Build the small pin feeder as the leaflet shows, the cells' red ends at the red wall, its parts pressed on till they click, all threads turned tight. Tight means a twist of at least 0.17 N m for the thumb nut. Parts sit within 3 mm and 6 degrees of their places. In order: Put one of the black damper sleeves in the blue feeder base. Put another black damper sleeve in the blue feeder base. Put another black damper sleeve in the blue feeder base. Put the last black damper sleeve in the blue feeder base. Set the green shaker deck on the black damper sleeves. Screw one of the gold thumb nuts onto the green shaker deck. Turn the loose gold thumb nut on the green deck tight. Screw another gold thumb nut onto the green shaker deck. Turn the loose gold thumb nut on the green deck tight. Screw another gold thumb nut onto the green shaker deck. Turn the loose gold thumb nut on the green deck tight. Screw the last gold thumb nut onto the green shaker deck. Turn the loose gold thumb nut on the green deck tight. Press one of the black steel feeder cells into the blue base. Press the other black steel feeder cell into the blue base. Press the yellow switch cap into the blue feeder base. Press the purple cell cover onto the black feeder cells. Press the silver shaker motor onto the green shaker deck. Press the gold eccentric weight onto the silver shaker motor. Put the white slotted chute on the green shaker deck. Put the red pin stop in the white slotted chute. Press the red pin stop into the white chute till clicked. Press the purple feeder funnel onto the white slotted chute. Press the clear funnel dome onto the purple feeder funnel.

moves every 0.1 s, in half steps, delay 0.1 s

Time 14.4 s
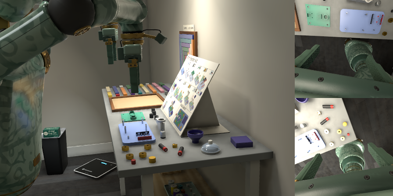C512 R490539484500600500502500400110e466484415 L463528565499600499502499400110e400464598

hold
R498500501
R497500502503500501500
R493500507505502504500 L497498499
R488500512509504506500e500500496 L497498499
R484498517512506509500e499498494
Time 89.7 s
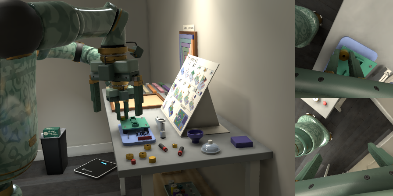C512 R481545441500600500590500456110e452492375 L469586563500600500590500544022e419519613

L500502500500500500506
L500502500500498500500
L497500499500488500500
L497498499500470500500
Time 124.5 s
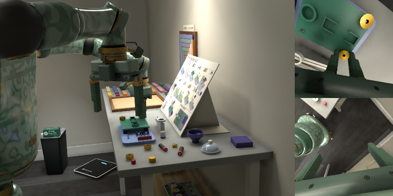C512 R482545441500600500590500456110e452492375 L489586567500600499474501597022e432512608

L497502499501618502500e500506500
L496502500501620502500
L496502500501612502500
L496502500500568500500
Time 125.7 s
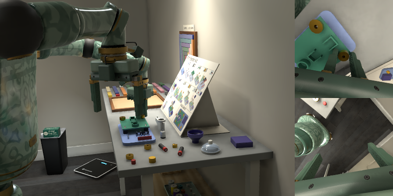C512 R481545441500600500590500456110e452492375 L489587567499600500566500575028e431514608

L498500501500488500500
L498498501499472498500
L500498500499438498500e500492500
L499498498500406500500
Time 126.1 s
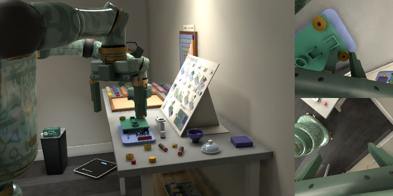C512 R481545441500600500590500456110e452492375 L489587567500600500546500589028e431513608

L499498498500392500500
L500500500500390500500
L500498500499390498500e503486501
L500496500499388498500
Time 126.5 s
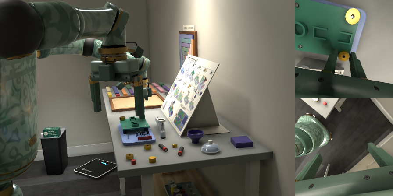C512 R481545441500600500590500456110e452492375 L489587567500600499466501594028e432511608

L498498501500388500500
L497498499500390500500
L499498498500390500500
L500498500500390500500e505488497
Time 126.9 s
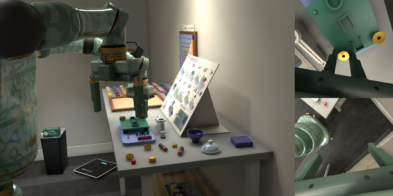C512 R481545441500600500590500456110e452492375 L489586567500600500407500537028e432509608

L500500500500390500500
L500498500499390498500
L499498498500390500500
L499498498500390500500e507486496
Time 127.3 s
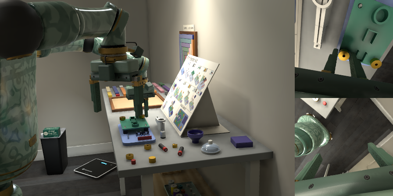C512 R481545441500600500590500456110e452492375 L489586567500600500410500456028e433507607

L500498500500390500500
L498498501499390498500
L497498499499390498500
L499498498500390500500
